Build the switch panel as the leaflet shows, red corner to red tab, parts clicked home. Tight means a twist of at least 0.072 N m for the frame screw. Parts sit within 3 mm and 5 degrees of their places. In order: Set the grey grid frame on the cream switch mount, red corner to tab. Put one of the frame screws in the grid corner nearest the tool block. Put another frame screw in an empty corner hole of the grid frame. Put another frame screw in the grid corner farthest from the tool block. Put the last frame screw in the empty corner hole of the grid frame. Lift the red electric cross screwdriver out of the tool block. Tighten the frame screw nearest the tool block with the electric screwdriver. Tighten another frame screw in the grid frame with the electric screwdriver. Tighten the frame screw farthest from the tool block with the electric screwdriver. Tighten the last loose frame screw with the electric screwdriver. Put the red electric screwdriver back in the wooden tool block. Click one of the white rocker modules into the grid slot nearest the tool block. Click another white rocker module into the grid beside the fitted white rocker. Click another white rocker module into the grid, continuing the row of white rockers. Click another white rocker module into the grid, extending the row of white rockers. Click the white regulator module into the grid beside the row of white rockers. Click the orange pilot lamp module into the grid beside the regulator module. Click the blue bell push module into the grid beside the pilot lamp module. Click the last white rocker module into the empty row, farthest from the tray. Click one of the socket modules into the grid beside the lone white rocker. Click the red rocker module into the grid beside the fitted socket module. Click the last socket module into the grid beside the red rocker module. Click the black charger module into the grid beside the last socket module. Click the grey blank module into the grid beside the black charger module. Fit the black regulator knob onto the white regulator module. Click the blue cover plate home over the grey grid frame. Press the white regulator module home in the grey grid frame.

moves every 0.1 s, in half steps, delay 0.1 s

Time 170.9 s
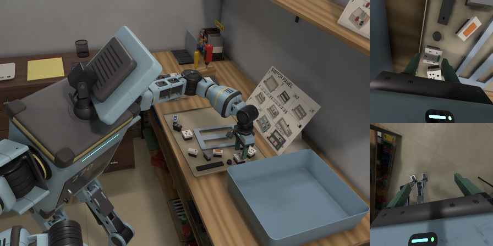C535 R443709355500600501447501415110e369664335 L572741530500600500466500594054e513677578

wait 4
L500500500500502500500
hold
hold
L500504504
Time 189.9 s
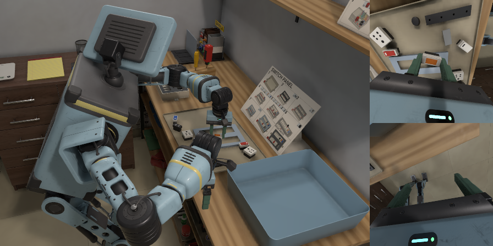C535 R522709440499600501514501401110e479664377 L545728549500600500400500506044e495683607

L458486622501490502500e434492597
L457490624501490502500e427492592
L456492622501490502500
L456492622501490502500
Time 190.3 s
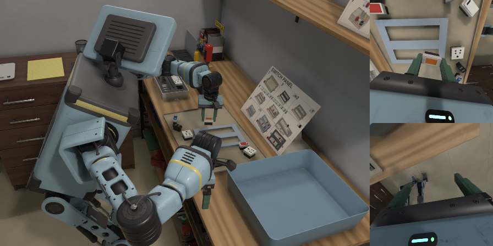C535 R522709440499600501514501401110e479664377 L536725576500600500400500499044e481680629

L457492624501490502500
L457492624500490500500
L458492623500490500500
L457492624501490502500e416484542
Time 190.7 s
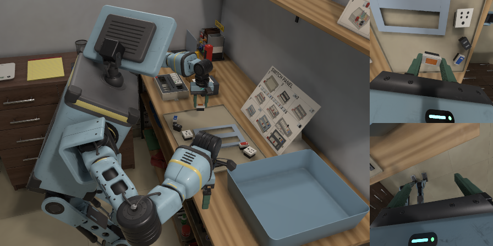C535 R522709440499600501514501401110e479664377 L527723603500600500400500491044e462679645

L456492622501490502500e420478536
L456490622502490499500
L457492624502490499500
L458490622500490500500
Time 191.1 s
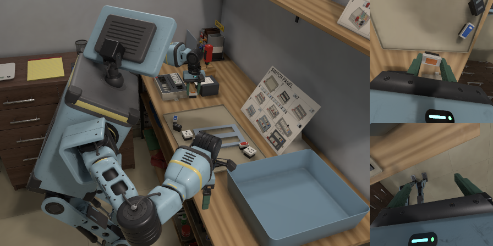C535 R522709440499600501514501401110e480664377 L517721631500600500401500483044e444676653

L456494622501490502500
L456494622503490501500
L458496622503490501500
L459506614500492500500
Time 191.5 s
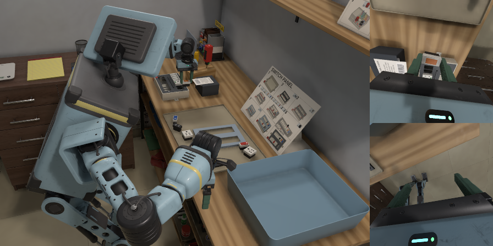C535 R522709440499600501514501401110e480664377 L508719658500600500403500476044e432674656

L464520601500492500500
L474536570
L487548539503498501500
L496544515
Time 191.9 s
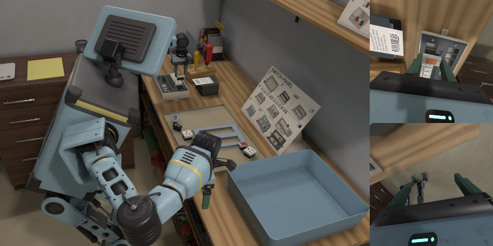C535 R522709440499600501514501401110e480664377 L501724680500600499404499470044e428674656

L500532504
L500516500
hold
hold
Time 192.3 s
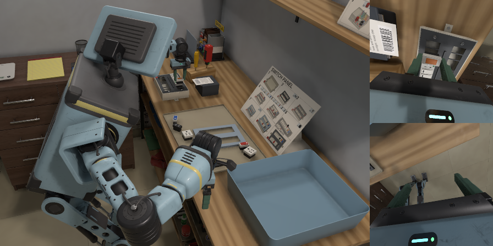C535 R522709440499600501514501401110e480664377 L500731682499600500405500470044e428676656

hold
L502500499
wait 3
L500508500
L500516500
L500520500
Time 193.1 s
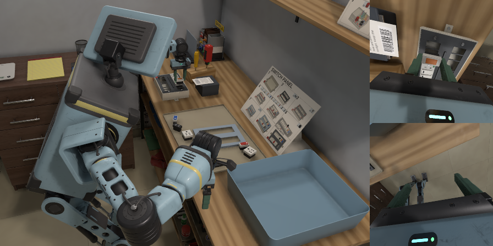C535 R522709440499600501514501401110e480664377 L500731682500600500405500470044e428676656

L499524498499500498500e498496501
L501524497
L500522500
L500522500
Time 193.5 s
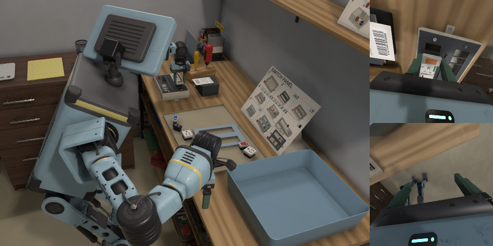C535 R522709440499600501514501401110e480664377 L500736681500600500405500470044e428676656

L502518499
L500514500
L499510498
L500506500
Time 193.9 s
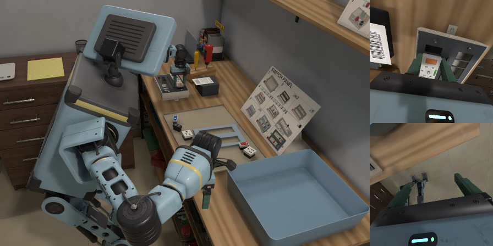C535 R522709440499600501514501401110e480664377 L500740682500600500405500470044e428677656

hold
hold
L499518498
L499526498
L499526498
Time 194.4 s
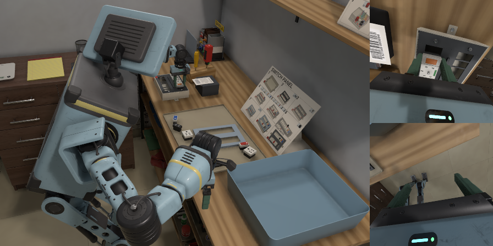C535 R522709440499600501514501401110e480664377 L500740682501600500405501470044e428677656

hold
L501512497
L501500497
L501496497
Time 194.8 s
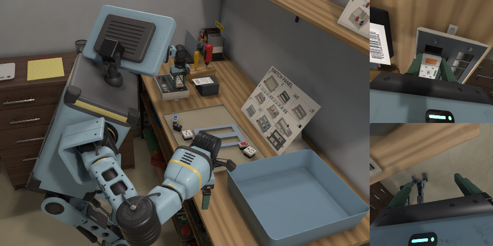C535 R522709440499600501514501401110e480664377 L500740682501600500405501470044e428677656

hold
hold
L501498497
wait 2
L501498497501500502510
